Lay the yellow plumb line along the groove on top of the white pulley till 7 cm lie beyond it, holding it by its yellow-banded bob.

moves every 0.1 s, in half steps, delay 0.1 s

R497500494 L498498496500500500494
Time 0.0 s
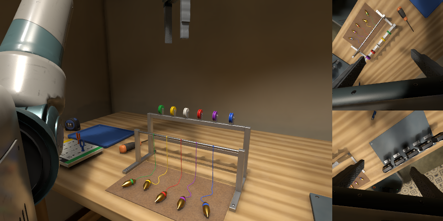C514 R596501331500600500533500406128e546468271 L506482420500600500467500594128e433444388

L494502489500496500500
L487510475499492501486
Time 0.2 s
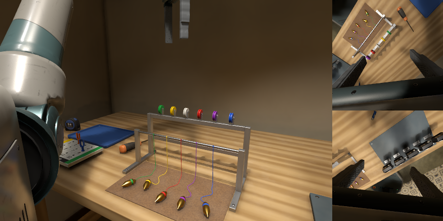C514 R596501331500600500533500406128e546468271 L506482420500600500467500594122e433444388

L473528452497482503500
L461550427496470504485e441516506
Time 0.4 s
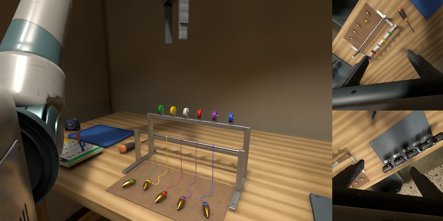C514 R596501331500600500533500406128e546469271 L505483419500600499465500594108e432444388

L451572410495462506500e427526512
L447588404493456505485e424530515
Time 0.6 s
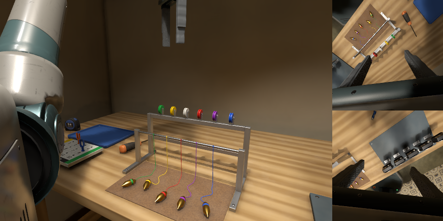C514 R596501331500600500533500406128e546469272 L503487413498600499458501591093e428444387

L450602406492454506500e430528509
L453610412492454506486e437530510
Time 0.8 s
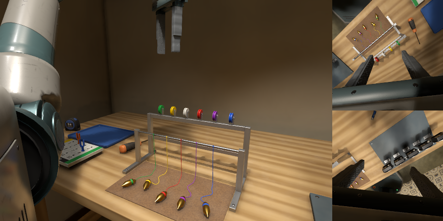C514 R596501331500600500533500406128e546469271 L499494407497600497447501585078e422446388

L456618417492454506500e446534516
R497500494 L461622424492454506485e453536517
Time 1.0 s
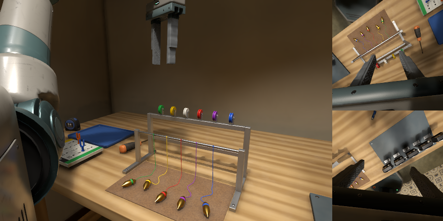C514 R596501331500600500533500406128e546469271 L496502400496600495437502578064e416448388

Re501500499 L464626430492454506500e461538522
L467630435492454506485e468554538
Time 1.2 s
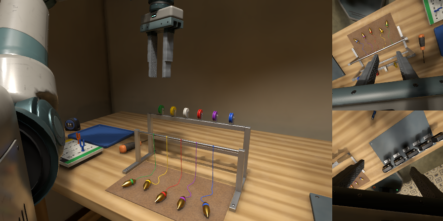C514 R596501331500600500533500406128e546469272 L493512395495600493428502570049e412451390

L470632441492454506500e475556542
L473634446492454506496
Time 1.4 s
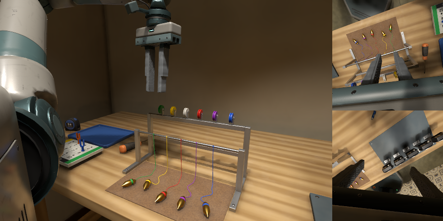C514 R596501331500600500533500406128e546469271 L490522390495599490420502561034e409454391

L475636450492454506500
L478638453492454506500
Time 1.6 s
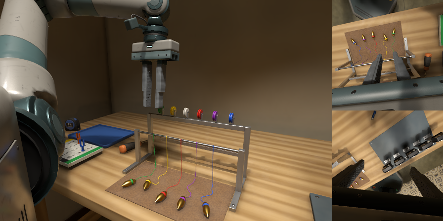C514 R596501331500600500533500406128e546469272 L488532386494599488414502551030e407458394

L479638454493456505500
L482640457493460505500
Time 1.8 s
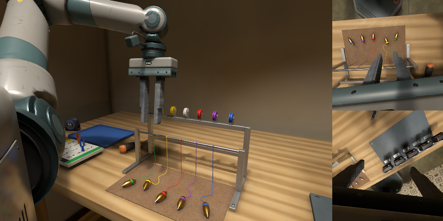C514 R596501331500600500533500406128e546470272 L487543383494599485408501540030e407460396

L485636463494470503500
L488630465
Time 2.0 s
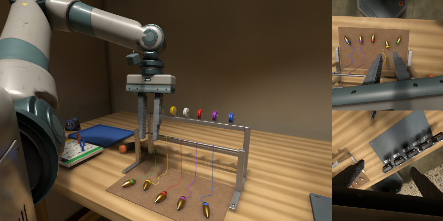C514 R596501331500600500533500406128e546469272 L486554380495598483405500530030e408462398

L490608472
L493582478500496500500
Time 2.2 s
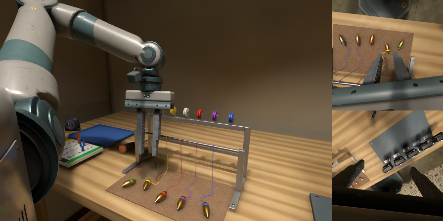C514 R596501331500600500533500406128e546469272 L485564378495598481403500525030e410464401

L495552485
hold
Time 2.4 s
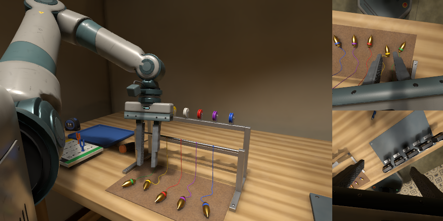C514 R596501331500600500533500406128e546469272 L484570376495598481403500524030e412466403

hold
hold
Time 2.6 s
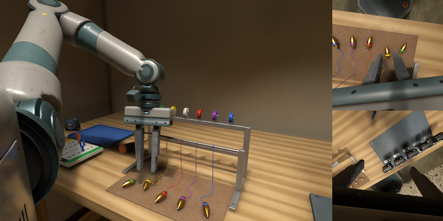C514 R596501331500600500533500406128e546469272 L484573376495598481403500524030e414467404

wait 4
L498496496
hold
hold
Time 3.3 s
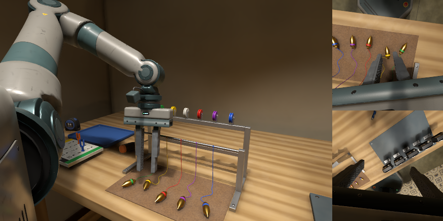C514 R596501331500600500533500406128e546469272 L484573376495598481403500524030e414467404

hold
L499500499
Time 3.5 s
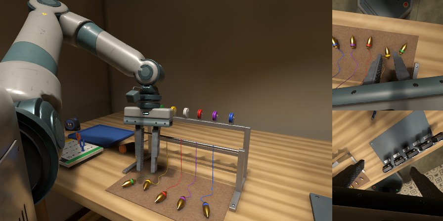C514 R596501331500600500533500406128e546469272 L484573375495598481403500524030e414467404

L498516496
L498534493
L498550490
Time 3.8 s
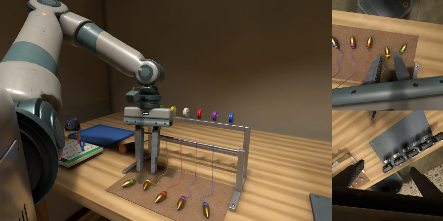C514 R596501331500600500533500406128e546469272 L484573375495598481403500524030e414467404

L497556489
L497548489
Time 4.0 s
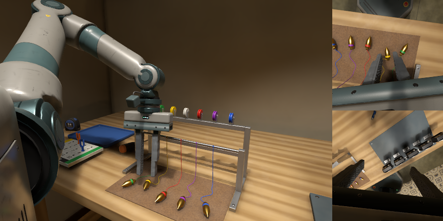C514 R596501331500600500533500406128e546469272 L484577375495598481403500524030e416469406

L498536490
hold
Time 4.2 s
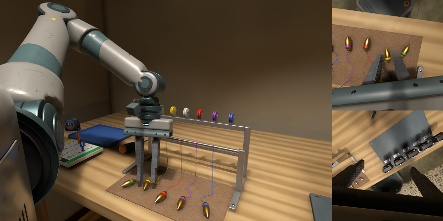C514 R596501331500600500533500406128e546469272 L484581374495598481403500524030e418470408

hold
hold
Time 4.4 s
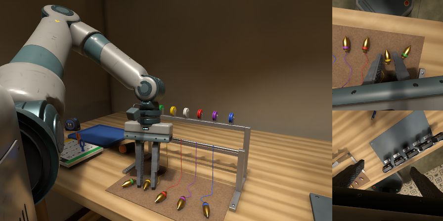C514 R596501331500600500533500406128e546469272 L484583374495598481403500524030e419471409

L499500499501500499479
hold
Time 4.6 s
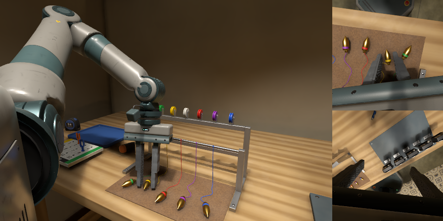C514 R596501331500600500533500406128e546469272 L484584374495598481403500524030e419472409

hold
hold
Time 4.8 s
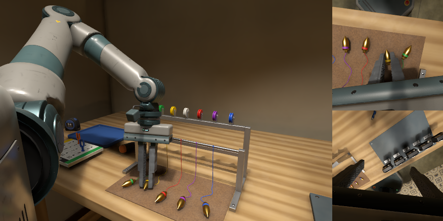C514 R596501331500600500533500406128e546469272 L484584374495598481403500524015e419472409

hold
L497498497500500500493
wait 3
L499486499
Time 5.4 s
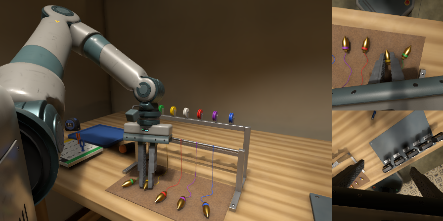C514 R596501331500600500533500406128e546469272 L484584374496598481403500524014e419472409

L499470499500504500500
L497446500500518497500
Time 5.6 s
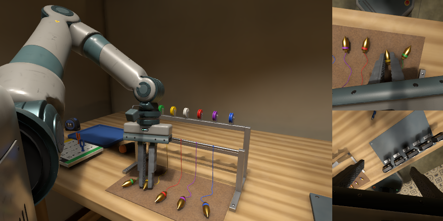C514 R596501331500600500533500406128e546469272 L484583374496598481403500524014e419472408

L496426502500532494500
L496414504500544492500
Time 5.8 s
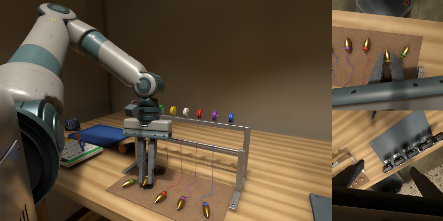C514 R596501331500600500533500406128e546469272 L484580374495598482404501528014e417470407

L495408506500552492500
L498406509500554492500
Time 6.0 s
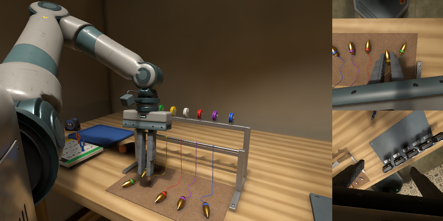C514 R596501331500600500533500406128e546469271 L483573374496598482408503539014e413470406

L499406510501556493500
L502408513502554491500
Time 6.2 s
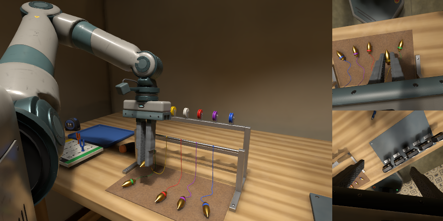C514 R596501331500600500533500406128e546469271 L483566375496598483414505551014e409470404

L504408514502554491500
L505410518502554491500
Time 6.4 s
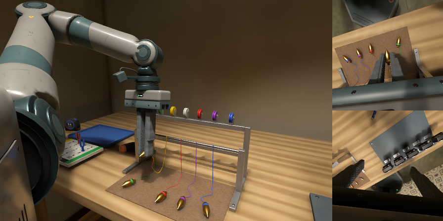C514 R596501331500600500533500406128e546469271 L484559376495599484423507563014e407470403

L508410521502556491500
L513412525504556490500
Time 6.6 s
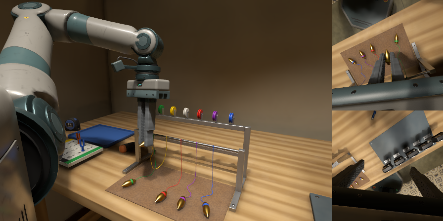C514 R596501331500600500533500406128e546470272 L484552378496599485433508573014e405470403

L518412527505554491500
L521416530507554490500
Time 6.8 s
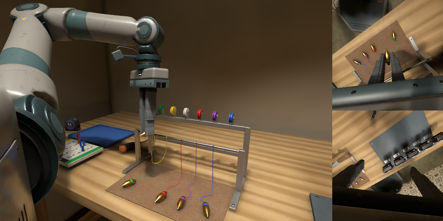C514 R596501331500600500533500406128e546470272 L485546380496599487444509583014e404471403

L526418534508554491500
L530422535508554491500
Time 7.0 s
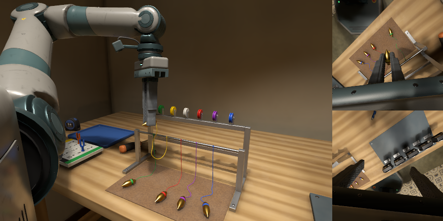C514 R596501331500600500533500406128e546470272 L487540382497599489457509590014e405471403

L535424539508554491500
L539426543510554492500
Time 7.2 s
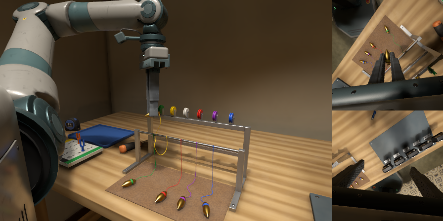C514 R596501331500600500533500406128e546469272 L489534385498600491470508595014e406470403

L544430547510554492500
L548436551511554494500
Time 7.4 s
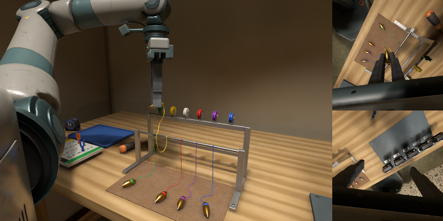C514 R596501331500600500533500406128e546469271 L492528389499600493484506599014e408469404

L552442552512554492500
L557448557514554494500
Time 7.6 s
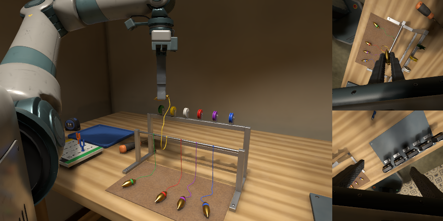C514 R596501331500600500533500406128e546469271 L496524393499600496498504600014e411468404

L558454558515554492500
L563460559517554493500
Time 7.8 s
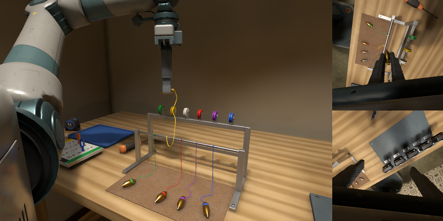C514 R596501331500600500533500406128e546469271 L500520397501600499513501599014e415466404

L565466559517552493500
L568470562518552495500
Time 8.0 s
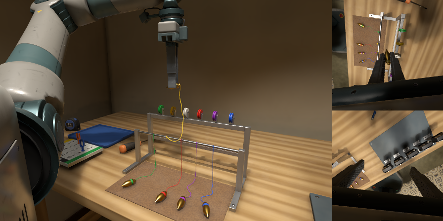C514 R596501331500600500533500406128e546469271 L505517402502600503527497596014e419465404

L570476560517552496500
L568480559518550498500
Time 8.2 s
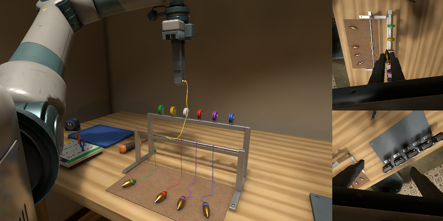C514 R596501331500600500533500406128e546469271 L510515407504600506539492592014e423464404

L564486555517546496500
L550490543515536498500
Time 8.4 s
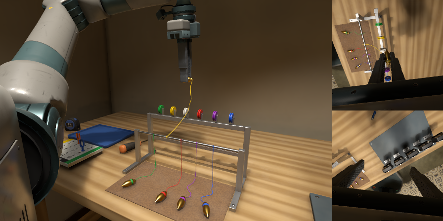C514 R596501331500600500533500406128e546469271 L515514411506599510551489585014e427463404

L537492531513526498500
L521494516507516498500
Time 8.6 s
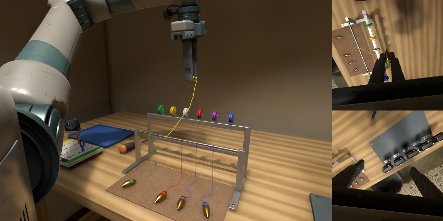C514 R596501331500600500533500406128e546469271 L519513415507599513559485579014e430462405

hold
L503496500501504499500
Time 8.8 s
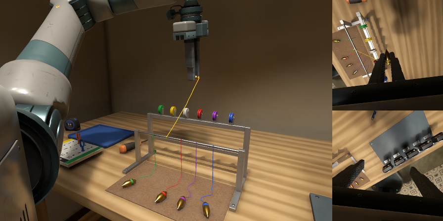C514 R596501331500600500533500406128e546469271 L521513417508599515562484576014e432462405

hold
hold
L505502507503508500500
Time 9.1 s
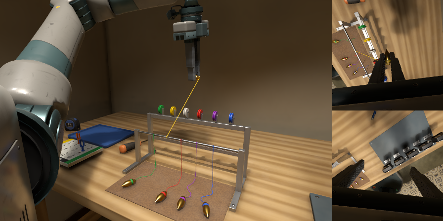C514 R596501331500600500533500406128e546469271 L521513417509599515563483576014e432462405

L509508517504518501500
L516518528506532503500
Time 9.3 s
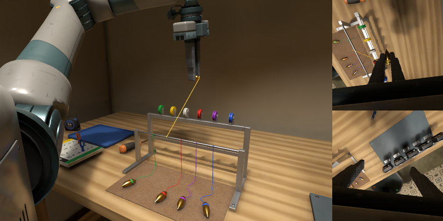C514 R596501331500600500533500406128e546469271 L522513417509598515564483575014e432462405

L520524532507542504500
L522526533509548505500
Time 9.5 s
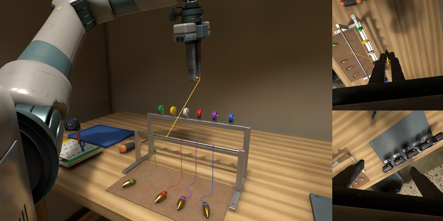C514 R596501331500600500533500406128e546469271 L523514419509598516568483571014e433463406

L523526531510552507500
L520524532510552507500
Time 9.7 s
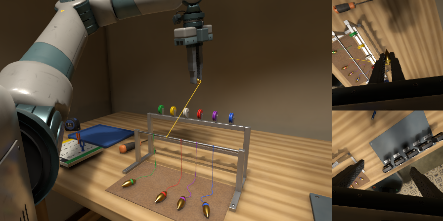C514 R596501331500600500533500406128e546469271 L524517422509598516577482562014e434465407

L516524533510554507500
L506522535510554507500
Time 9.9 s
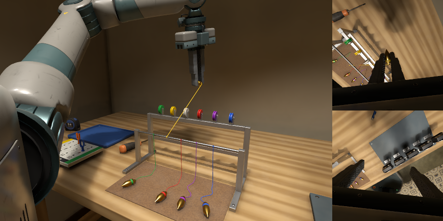C514 R596501331500600500533500406128e546469271 L526519424510598517585483550014e435466408

L496520537513554506500
L491522537513552506500
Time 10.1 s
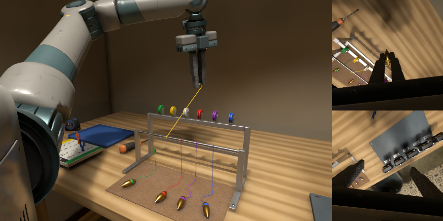C514 R596501331500600500533500406128e546469271 L527521427511598518591483537014e436468409

L491530537515552508500
L499542534516552506500
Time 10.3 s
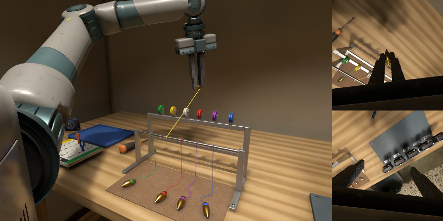C514 R596501331500600500533500406128e546469271 L527522430512597520596484523014e435471411

L509558529516552506500
L514572521512552508500
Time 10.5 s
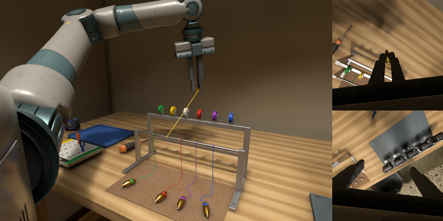C514 R596501331500600500533500406128e546469271 L526525433512597522598485509014e434473412

L512586511505552512500
L506596497495548517500
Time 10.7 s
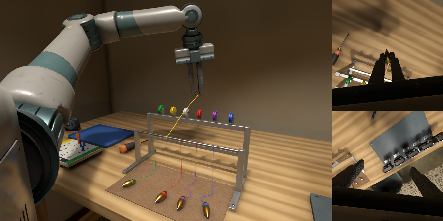C514 R596501331500600500533500406128e546469271 L527530435514596524599487495014e434476414

L501600484485546519500
L491598471481546521500
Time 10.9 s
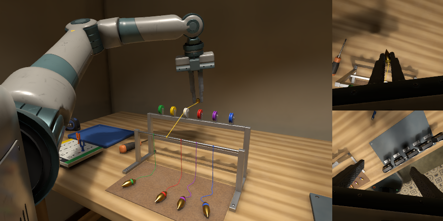C514 R596501331500600500533500406128e546469271 L528537436513597522598491482014e435479415

L487590461483546519500
L481578453482542516500
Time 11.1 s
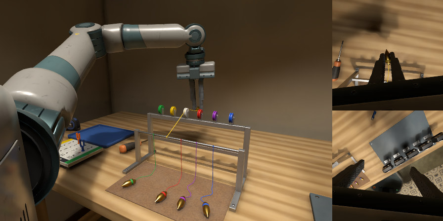C514 R596501331500600500533500406128e546469271 L528545434509598516596496471014e437482417

L479566449482536514500
L478550450481524512500
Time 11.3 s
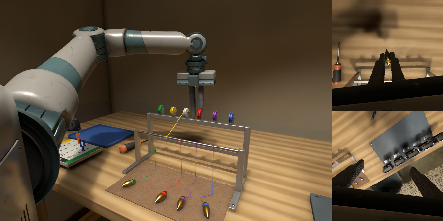C514 R596501331500600500533500406128e546469271 L527552431506599511592499460014e438484418

L479536457483512509500
L483520471489504506500
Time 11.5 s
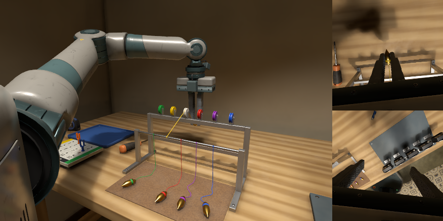C514 R596501331500600500533500406128e546469271 L525557427504600506588500453014e438486418

hold
hold
